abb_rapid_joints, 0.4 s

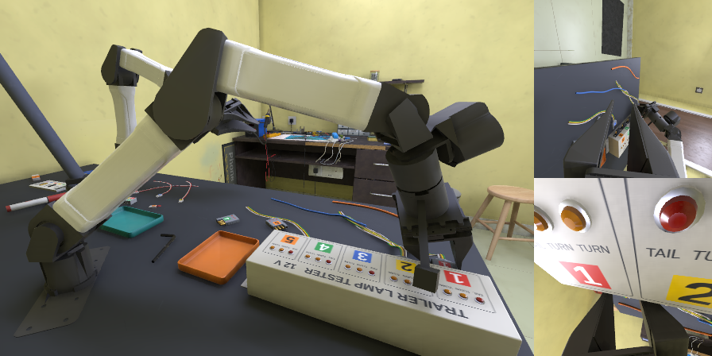R joints -21 52 54 45 75 -67, 610 -509 33, 54 7 -84, -66 66 -37, 32. L joints 43 5 109 8 94 -103, 464 -1 206, 67 -52 -52, 24 -52 82, 25. Camera 254 -734 279, 31 91 -30, 95 -33 -2
T_ROB_R: MoveAbsJ [-21.4,52.1,53.7,44.7,74.9,-67.0], vmax, fine, tool0;
T_ROB_R: g_MoveTo 32.1;
T_ROB_L: MoveAbsJ [43.1,4.9,108.9,7.9,94.5,-102.6], vmax, fine, tool0;
T_ROB_L: g_MoveTo 24.8;

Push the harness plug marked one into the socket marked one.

T_ROB_R: MoveAbsJ [-21.8,51.0,56.0,43.2,74.2,-67.6], vmax, fine, tool0;
T_ROB_R: g_MoveTo 22.1;
